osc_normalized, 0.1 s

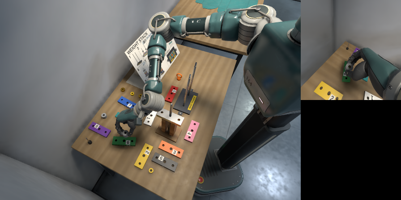R 554 -42 146, 17 32 -93, 89 -45 1, 19, tips 16 28 124, 24 62 125, 6 62 126, -10 42 56, -22 42 51. Base. Camera 461 298 868, -5 -57 -82, -99 14 -4

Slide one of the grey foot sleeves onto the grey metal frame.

[-0.128, -0.083, 0.099, 0.000, -0.003, 0.200, 0.91, 0.000, 0.000, 0.000, 0.000, 0.000, 0.000, 0.000, 0.000, 0.000, 0.000, 0.000, 0.000, 0.000, 0.000, 0.000, 0.000, 0.000, 0.000]
